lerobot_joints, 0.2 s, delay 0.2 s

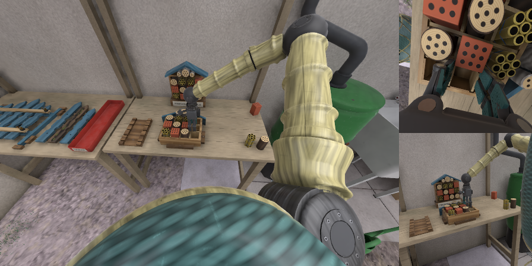R joints 120 42 36 110 -78 -53 -6, 693 -264 97, 1 0 -100, 87 -50 0, 56. Torso joints 712. Head -26 49. Camera 120 -35 736, 58 -29 -76, -44 -90 0
{"j1.pos": 119.6, "j2.pos": 42.4, "j3.pos": 36.3, "j4.pos": 110.4, "j5.pos": -78.3, "j6.pos": -52.7, "j7.pos": -6.3, "grip.pos": 50, "t1.pos": 711.6, "pan.pos": -26.1, "tilt.pos": 49.5}

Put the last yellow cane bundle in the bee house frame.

{"j1.pos": 125.4, "j2.pos": 45.7, "j3.pos": 36.5, "j4.pos": 113.0, "j5.pos": -75.8, "j6.pos": -57.5, "j7.pos": -8.8, "grip.pos": 54, "t1.pos": 711.1, "pan.pos": -26.0, "tilt.pos": 49.5}
